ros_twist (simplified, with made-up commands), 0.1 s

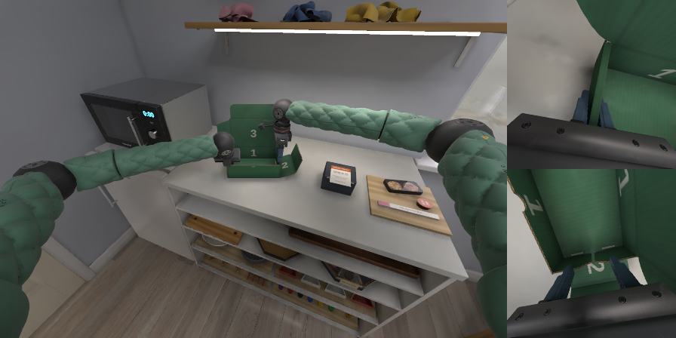R 863 -116 79, 0 0 -100, 100 0 0, 67. L 870 114 22, 54 -1 -84, 1 -100 1, 13. Base. Head 0 38. Camera 143 0 561, 79 0 -62, 0 -100 0

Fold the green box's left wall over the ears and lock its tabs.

right_twist: {linear: {x: 0.033, y: -0.012, z: 0.119}, angular: {x: 0.09, y: 0.10, z: -0.70}}
right_gripper: {position: 0.048}
left_twist: {linear: {x: 0.011, y: -0.001, z: 0.078}, angular: {x: 0.00, y: 0.00, z: 0.00}}
left_gripper: {position: 0.009}
cmd_vel: {linear: {x: 0.000, y: 0.000}, angular: {z: 0.00}}
head: {pan: 0.00, tilt: 0.00}
